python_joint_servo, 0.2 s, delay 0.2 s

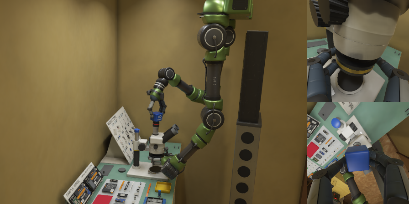R joints -42 2 122 14 -87 161, 378 77 1137, 0 -2 -100, -43 -90 2, 44, tips 0 -31 145, 12 30 146, -12 30 146. L joints 18 -10 50 83 -92 -40, 363 77 884, 77 -62 -16, -61 -78 10, 71, tips 0 46 145, 12 -52 146, -12 -32 145. Torso joints 832. Base. Camera -105 1579 1591, 31 -92 -23, -95 -32 3
right.servo_j([-0.731, 0.037, 2.130, 0.236, -1.520, 2.810])
right.gripper.move(0.044)
right.move_thumb(0.000, -0.031, 0.145)
right.move_index(0.012, 0.030, 0.146)
right.move_middle(-0.012, 0.030, 0.146)
left.servo_j([0.312, -0.179, 0.878, 1.446, -1.601, -0.696])
left.gripper.move(0.071)
left.move_thumb(0.000, 0.046, 0.145)
left.move_index(0.012, -0.052, 0.146)
left.move_middle(-0.012, -0.032, 0.145)
torso.move(0.832)
base.move(0.000, 0.000, 0.000)

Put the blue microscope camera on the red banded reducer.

right.servo_j([-0.742, 0.033, 2.132, 0.190, -1.505, 2.874])
right.gripper.move(0.005)
right.move_thumb(0.000, -0.010, 0.139)
right.move_index(0.012, 0.012, 0.142)
right.move_middle(-0.012, 0.012, 0.141)
left.servo_j([0.312, -0.183, 0.886, 1.446, -1.597, -0.694])
left.gripper.move(0.056)
left.move_thumb(0.000, 0.032, 0.145)
left.move_index(0.012, -0.029, 0.145)
left.move_middle(-0.012, -0.030, 0.146)
